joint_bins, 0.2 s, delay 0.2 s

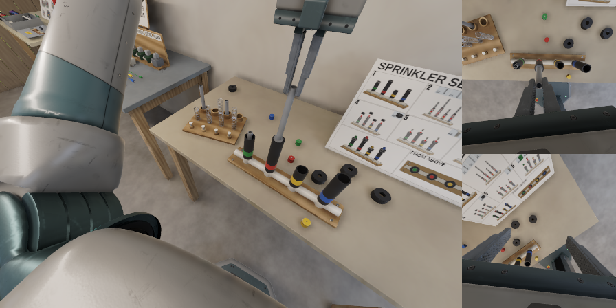R joints 142 40 -128 82 -53 96 -93, 603 -348 418, 0 0 -100, -83 -55 0, 128. L joints 121 27 -90 103 120 -97 78, 515 84 364, 0 0 -100, 0 -100 0, 16. Torso joints 648. Base. Camera 123 36 569, 56 31 -77, 48 -88 0

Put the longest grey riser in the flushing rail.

128 128 128 128 128 128 128 255 122 130 125 136 122 135 132 0 128 128 128 128
